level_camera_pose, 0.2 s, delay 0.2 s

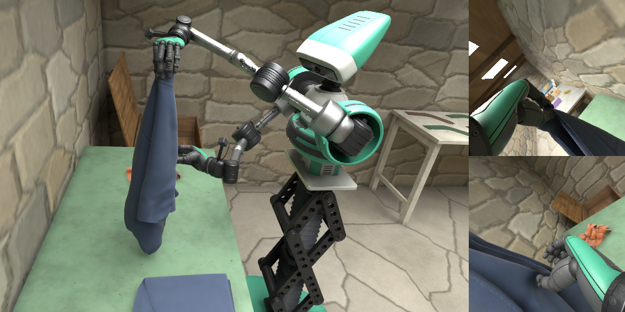R -157 577 1049, -99 6 -16, -16 1 99, 35, tips 15 20 124, 21 71 126, 4 70 126, -13 71 122, -28 73 109. L -178 283 974, 2 81 -59, 22 58 79, 0, tips 16 -37 126, 21 -51 126, 7 -49 126, -12 -47 122, -28 -49 109. Base. Camera 1750, 5 47 88, 99 -11 0
R461644512401506484484501599035t500500500i500500500m500500500r500500500l500500500 L455571493502581441522558579000t500500500i500500500m500500500r500500500l500500500 B500500500

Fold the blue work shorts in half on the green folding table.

R460644512401506484484501599020t500507500i500490500m500490500r500490500l500492500 L456571494t505457476i498525488m497512493r500499500
